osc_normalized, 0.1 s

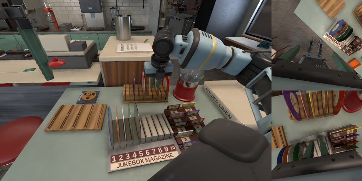R 482 -360 235, 18 -8 -98, -42 -91 0, 20. L 362 48 465, 0 0 -100, 0 -100 0, 110. Base. Head -32 38. Camera 149 -46 555, 67 -42 -62, -53 -85 0

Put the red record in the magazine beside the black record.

[0.067, -0.141, 0.002, 0.003, 0.004, -0.022, 0.64, 0.000, 0.000, 0.000, 0.000, 0.000, 0.000, -1.00, 0.000, 0.000, 0.000, 0.000, 0.000]
